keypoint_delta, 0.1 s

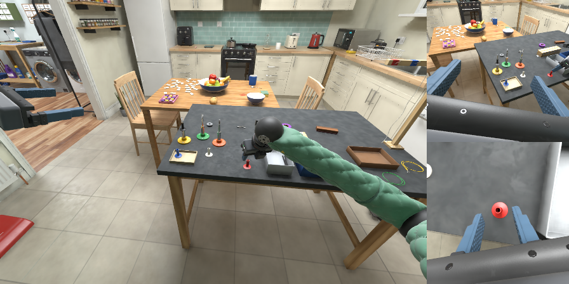R 156 482 581, -10 89 44, 98 0 22, 44. L -371 172 418, 47 24 85, 83 21 -52, 110. Camera 553, 0 57 82, 100 0 0

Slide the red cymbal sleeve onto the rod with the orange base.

R499511504 L500500500
